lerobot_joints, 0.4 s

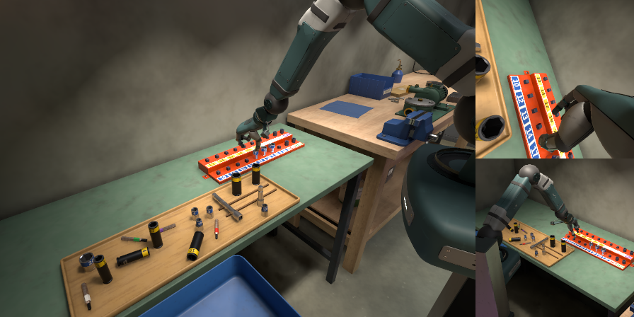R joints 20 47 103 -11 -28, 634 -216 116, 2 -31 -95, 100 2 1, 29, tips 15 16 124, 15 77 126, 6 44 74. Torso joints 758. Base. Camera 239 556 554, 44 -75 -49, -87 -49 -3
{"j1.pos": 20.5, "j2.pos": 46.8, "j3.pos": 102.9, "j4.pos": -10.9, "j5.pos": -27.8, "grip.pos": 30, "thumb_x.pos": 14.9, "thumb_y.pos": 16.4, "thumb_z.pos": 124.3, "index_x.pos": 15.3, "index_y.pos": 77.0, "index_z.pos": 125.8, "middle_x.pos": 6.3, "middle_y.pos": 43.9, "middle_z.pos": 73.9, "t1.pos": 758.2, "forward.pos": 0.0, "left.pos": 0.0, "turn_left.pos": 0.0}

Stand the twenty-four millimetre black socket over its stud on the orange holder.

{"j1.pos": 15.1, "j2.pos": 42.3, "j3.pos": 109.2, "j4.pos": -11.0, "j5.pos": -21.4, "grip.pos": 31, "thumb_x.pos": 14.9, "thumb_y.pos": 16.4, "thumb_z.pos": 124.3, "index_x.pos": 15.3, "index_y.pos": 76.9, "index_z.pos": 125.8, "middle_x.pos": 6.4, "middle_y.pos": 43.9, "middle_z.pos": 73.7, "t1.pos": 758.2, "forward.pos": 0.0, "left.pos": 0.0, "turn_left.pos": 0.0}
